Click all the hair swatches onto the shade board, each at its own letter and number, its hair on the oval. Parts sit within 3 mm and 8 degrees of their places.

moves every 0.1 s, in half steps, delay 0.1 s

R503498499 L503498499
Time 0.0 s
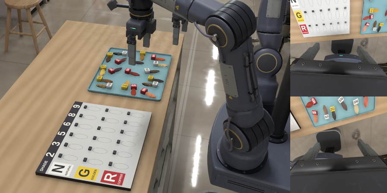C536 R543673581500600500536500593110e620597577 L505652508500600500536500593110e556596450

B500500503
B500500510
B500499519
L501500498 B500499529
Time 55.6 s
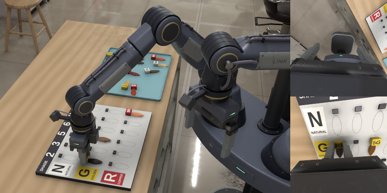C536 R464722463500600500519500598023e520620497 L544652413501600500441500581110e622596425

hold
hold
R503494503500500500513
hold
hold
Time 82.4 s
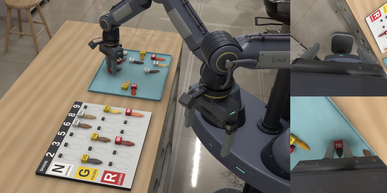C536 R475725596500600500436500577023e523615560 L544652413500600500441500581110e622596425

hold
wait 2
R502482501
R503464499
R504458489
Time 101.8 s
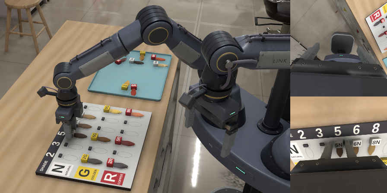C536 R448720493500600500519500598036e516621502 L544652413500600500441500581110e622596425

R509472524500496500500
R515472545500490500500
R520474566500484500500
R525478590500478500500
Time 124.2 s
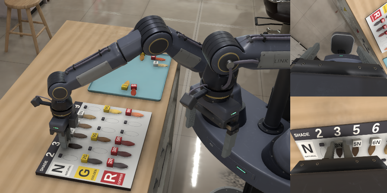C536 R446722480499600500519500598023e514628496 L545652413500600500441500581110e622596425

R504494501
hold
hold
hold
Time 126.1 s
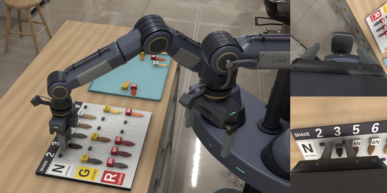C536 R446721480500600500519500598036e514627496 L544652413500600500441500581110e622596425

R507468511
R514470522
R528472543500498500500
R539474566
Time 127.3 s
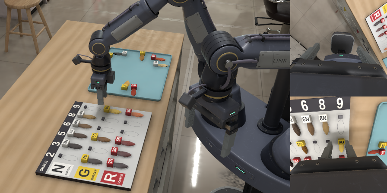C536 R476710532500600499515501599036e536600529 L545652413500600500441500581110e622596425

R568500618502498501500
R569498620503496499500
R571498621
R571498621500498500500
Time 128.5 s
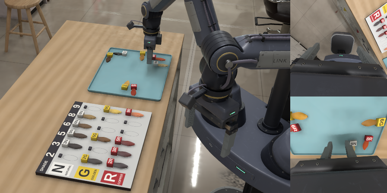C536 R519714606500600499510501600036e539602553 L544652413500600500441500581110e622596425

R535512554502498501500
R523508533
R510502514
hold
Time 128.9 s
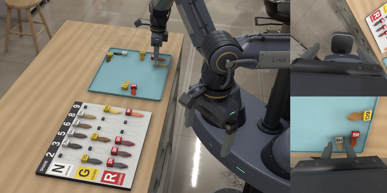C536 R524716614500600500509500600036e535605556 L544652413500600500441500581110e622596425

R502498501
hold
R504500501
R503514499
R503528499
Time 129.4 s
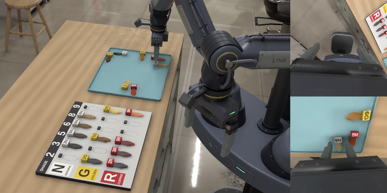C536 R524717614500600500509500600036e534606557 L544652413500600500441500581110e622596425

R501532498
R502530501
R503522499
R502514501
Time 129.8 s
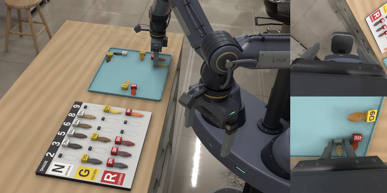C536 R523724614500600500509500600036e530610559 L544652413500600500441500581110e622596425

R503506499
hold
hold
R502498501500500500464
hold
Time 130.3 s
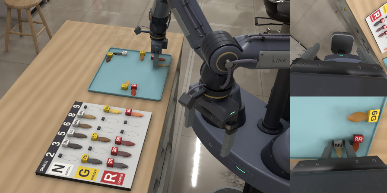C536 R523725614500600500509500600036e529610560 L544652413500600500441500581110e622596425

hold
R503498499
hold
hold
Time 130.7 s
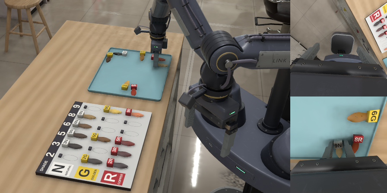C536 R523725614500600500509500600024e529610560 L544652413500600500441500581110e622596425

hold
hold
R503482499
R501464498
R496458492e520480477
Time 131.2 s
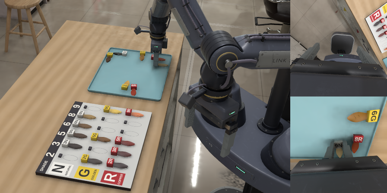C536 R523722614500600500509500600023e531608558 L544652413500600500441500581110e622596425

R487460481
R471464461500502500500
R456464443
R439470423500502500500
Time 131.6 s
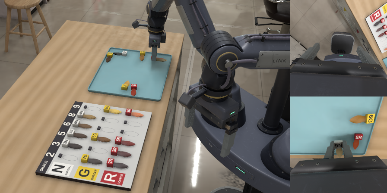C536 R519714608500600500509500600023e538602552 L544652413500600500441500581110e622596425

R427474408500504500500
R420482399
R417488394498504499500
R417494394497504501500
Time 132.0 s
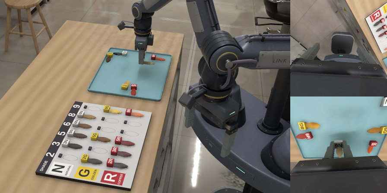C536 R503710589500600501511499599023e544599547 L545652413500600500441500581110e622596425

R419496397499504502500e467504453
R417498394499504502500
R415498394499504502500
R420500399500504500500
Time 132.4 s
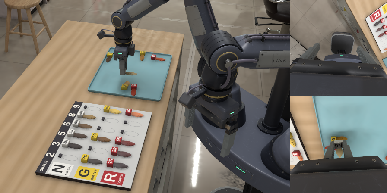C536 R484709566500600501515499599023e536601536 L544652413500600500441500581110e622596425

R420500397498504499500
R422504400497504501500
R423508403499504502500
R434516415
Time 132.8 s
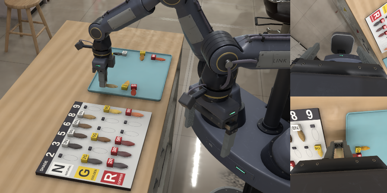C536 R467710545501600500518500598023e526607523 L544652413500600500441500581110e622596425

R447522432499502502500e461538451
R464524456
R479524474
R493518489
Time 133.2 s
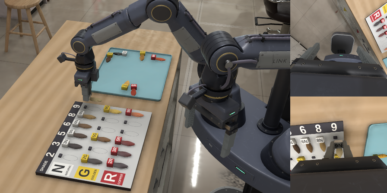C536 R456715532500600500519500598023e519613516 L544652413500600500441500581110e622596425

R499512497
R502504501
hold
hold
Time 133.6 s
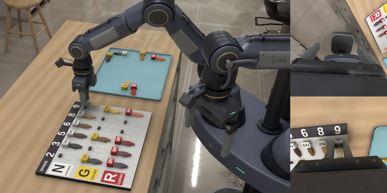C536 R455718531500600500519500598023e518614515 L544652413500600500441500581110e622596425

hold
R502508501
R502516501
R502518501
R502516501
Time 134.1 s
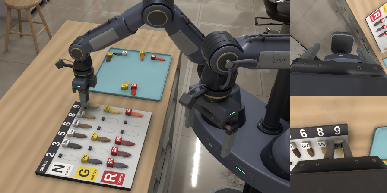C536 R455720531500600500519500598023e517615515 L544652413500600500441500581110e622596425

R504516499
R504520499
R504528499
R502526501
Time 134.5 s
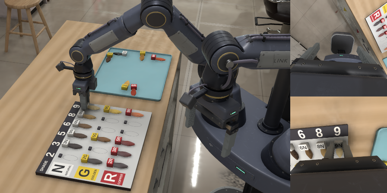C536 R455722531500600500519500598023e516616515 L545652413500600500441500581110e622596425

hold
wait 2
R504528501
R504524501
R504512501
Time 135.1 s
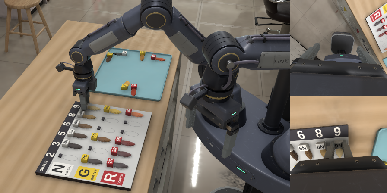C536 R455722531499600500519500598023e516617515 L545652413500600500441500581110e622596425

R504498501
R504496501
hold
R502494501
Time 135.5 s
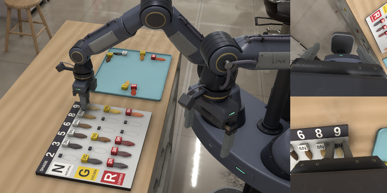C536 R455722531500600500519500598023e516616515 L544652413500600500441500581110e622596425

hold
R502494501500500500513
hold
hold
hold
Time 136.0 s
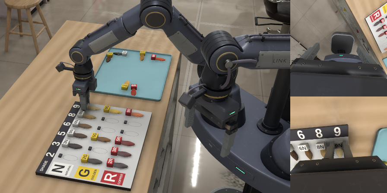C536 R455722531500600500519500598031e516616515 L544652413500600500441500581110e622596425

hold
hold
R503488499
R504476501
R505468510500504500500
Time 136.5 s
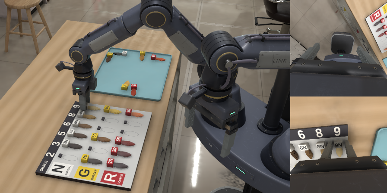C536 R455720531500600500519500598036e517615516 L544652413500600500441500581110e622596425

R507470523500510500500
R508472545500520500500
R513474568500532500500
R516478592500542500500
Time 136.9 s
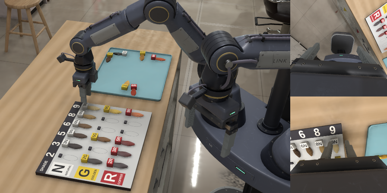C536 R457714538500600500529500596036e520612519 L544652413500600500441500581110e622596425

R519482608500548500500e492502529
R521486621500554500500e485508533
R522490623500554500500e479514537
R521494625500554500500
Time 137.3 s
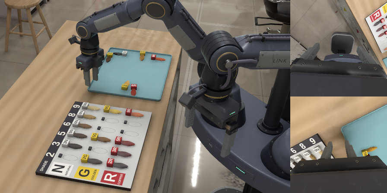C536 R460711562500600500562500578036e517613527 L544652413500600500441500581110e622596425

R520498623500554500500
R522500623500556500500
R524500624502556501500
R522500623502556501500
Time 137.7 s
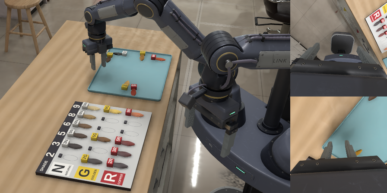C536 R465711588500600500588500547036e511619537 L544652413500600500441500581110e622596425

R520504623500554500500
R521510619500554500500
R521514614502550501500
R520514599502544501500
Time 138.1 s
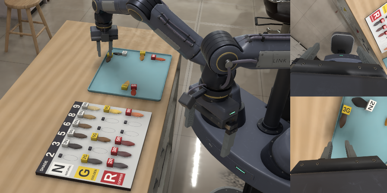C536 R469712614501600500600499508036e506630552 L544652413500600500441500581110e622596425

R514514578501536503500
R511510554501524503500
R508506532500514500500
R504502512500506500500
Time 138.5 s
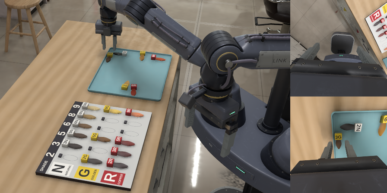C536 R471715629500600500599500486036e505638562 L544652413500600500441500581110e622596425

hold
hold
hold
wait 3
R501496498
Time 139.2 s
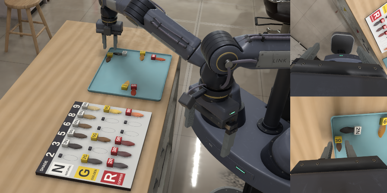C536 R471716630500600500599500484036e505638562 L544652413500600500441500581110e622596425

hold
hold
hold
R504512501500502500500e492514499
R504526501500504500500
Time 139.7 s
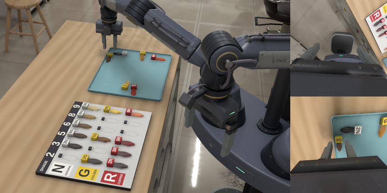C536 R471716630500600500599500484036e504639562 L544652413500600500441500581110e622596425

R502532501500504500500
R502528501
R504520499
R504512499
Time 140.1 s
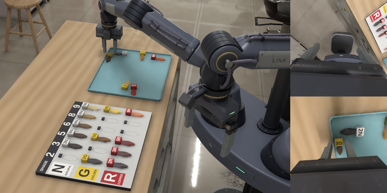C536 R471722630500600500598500482036e503642562 L544652413500600500441500581110e622596425

R503504499
hold
hold
R502498501500500500464
hold
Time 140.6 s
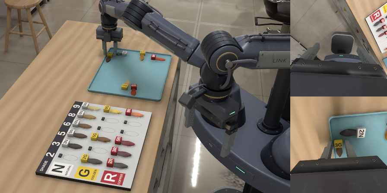C536 R471724630500600500598500482036e503642562 L544652413500600500441500581110e622596425

hold
hold
hold
hold
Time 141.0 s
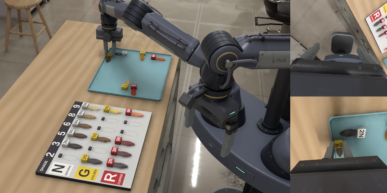C536 R471724630501600500598500482023e503643562 L544652413500600500441500581110e622596425

hold
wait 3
R503480499
R503464497
R502456488500498500500
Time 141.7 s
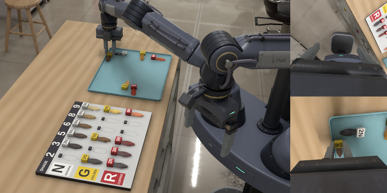C536 R471720630500600500598500482023e503641562 L544652413500600500441500581110e622596425

R503460473500492500500
R500462449500484500500
R499464426500478500500
R498470398500472500500
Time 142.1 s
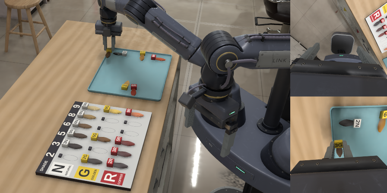C536 R471712620500600500600500492023e506631553 L544652413500600500441500581110e622596425

R499474377500466500500e527434414
R498480367500462500500e534436412
R498488367498460499500e540444425
R498492362498458499500e544450430
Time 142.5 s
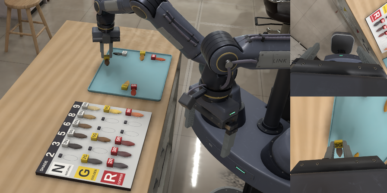C536 R470709593500600500598500519023e513617536 L544652413500600500441500581110e622596425

R498496362500460500500
R498498362500460500500
R498498360500460500500
R499498365500460500500
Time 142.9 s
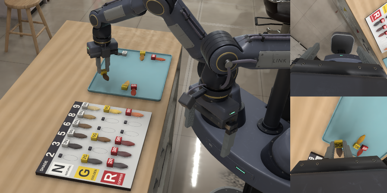C536 R469708564500600501588500547023e523609523 L544652413500600500441500581110e622596425

R498498362498460499500
R498498362499460497500
R497498364500460500500e525496445
R497498364500460500500
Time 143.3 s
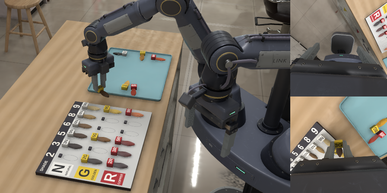C536 R468708534500600501570499571023e530606513 L544652413500600500441500581110e622596425

R498498362498460499500
R498498362498460499500
R497500364499462502500
R498504367499462502500
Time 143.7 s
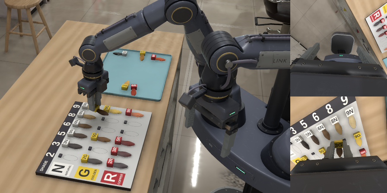C536 R467708505500600501547499589023e533608502 L544652413500600500441500581110e622596425

R497508370498462499500
R498516394498468499500
R498522411498474499500e494530456
R501524441500482500500
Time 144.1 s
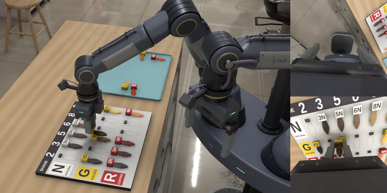C536 R466712481500600500524500597023e532613492 L545652413500600500441500581110e622596425

R501524466499490502500
R501518485
R501512496
R501506503500500500500
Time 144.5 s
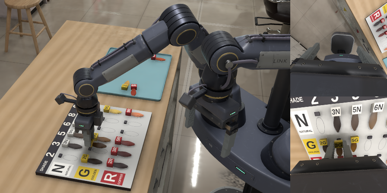C536 R466716476500600500519500598023e531616489 L545652413500600500441500581110e622596425

R501502503
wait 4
R501498503
hold
hold
hold
R501508503
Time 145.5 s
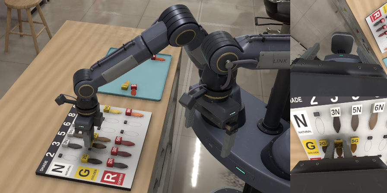C536 R466717476500600500519500598023e531616489 L545652413500600500441500581110e622596425

R501516503
R502518501
R502516501
R502518501
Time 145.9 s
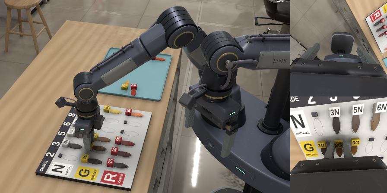C536 R466720476500600500519500598023e530617488 L545652413500600500441500581110e622596425

R502520501
R502520501
R501526503
R501528503
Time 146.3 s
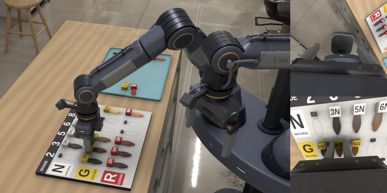C536 R466721476500600500519500598023e529618488 L545652413500600500441500581110e622596425

hold
hold
R501512503
R501498503
R503496503
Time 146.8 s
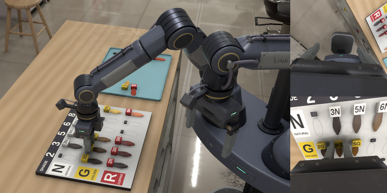C536 R466721476500600500519500598023e529618488 L545652413500600500441500581110e622596425

R501494503
hold
hold
R501494503500500500513
